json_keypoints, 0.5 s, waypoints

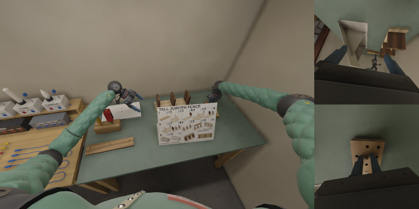R 933 -451 47, 0 0 -100, 25 -97 0, 22. L 714 165 230, 0 -70 -71, 100 1 0, 110. Base. Camera 146 4 860, 67 5 -74, 7 -100 0
{"right": {"points": [933.1, -451.0, 166.6, 927.7, -430.2, 46.7, 938.3, -470.9, 46.5]}, "left": {"points": [712.9, 249.0, 315.5, 778.4, 165.1, 230.1, 648.7, 164.1, 230.3]}, "base": [0.0, 0.0, 0.000]}

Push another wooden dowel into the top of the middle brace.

{"right": {"points": [932.7, -450.6, 167.4, 929.7, -439.6, 47.4, 935.2, -460.4, 47.3]}, "left": {"points": [712.2, 249.2, 315.7, 777.7, 165.1, 230.5, 648.1, 164.1, 230.6]}, "base": [-0.1, 0.0, 0.000]}
